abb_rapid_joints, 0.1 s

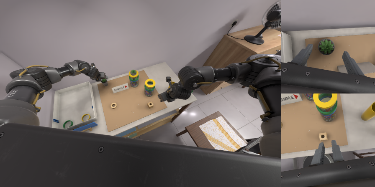R joints 84 25 -104 124 -65 -38 -32, 467 -95 1033, 38 25 -89, 55 -83 0, 20. L joints 65 46 -89 71 -42 -26 -62, 661 432 930, 48 10 -87, 22 -98 1, 80. Torso joints 904. Base. Head 7 57. Camera 119 8 1587, 54 6 -84, 12 -99 0
T_ROB_R: MoveAbsJ [83.6,24.9,-104.4,123.7,-64.5,-38.2,-32.0], vmax, fine, tool0;
T_ROB_R: g_MoveTo 19.8;
T_ROB_L: MoveAbsJ [65.2,45.5,-88.9,71.1,-42.1,-26.2,-62.3], vmax, fine, tool0;
T_ROB_L: g_MoveTo 80.3;
Set_torso [904.3];
Set_base [0.0,0.0,0.0];
Set_head [6.8,57.3];

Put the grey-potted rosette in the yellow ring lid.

T_ROB_L: MoveAbsJ [64.6,44.7,-89.2,69.1,-40.8,-25.4,-63.4], vmax, fine, tool0;
Set_base [0.2,0.0,0.0];
